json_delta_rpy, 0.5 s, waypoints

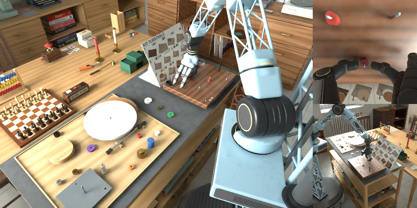R 408 -585 881, 0 -1 -100, 42 91 -1, 30, tips 0 -28 158, 30 119 162, 0 25 160, -30 116 165. Base. Camera 223 590 1709, 25 -70 -67, -95 -32 -1

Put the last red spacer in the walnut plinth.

{"arm": {"position": {"x": 8.4, "y": 31.8, "z": 42.6}, "rotation": {"roll": 0.1, "pitch": 0.0, "yaw": -10.2}, "thumb": {"thumb_x": 0.0, "thumb_y": -0.7, "thumb_z": 0.2}, "index": {"index_x": 0.0, "index_y": 5.3, "index_z": -4.1}, "ring": {"ring_x": 0.0, "ring_y": 10.1, "ring_z": -7.9}}, "base": {"forward": -0.1, "left": 0.0, "turn_left": 0.0}}
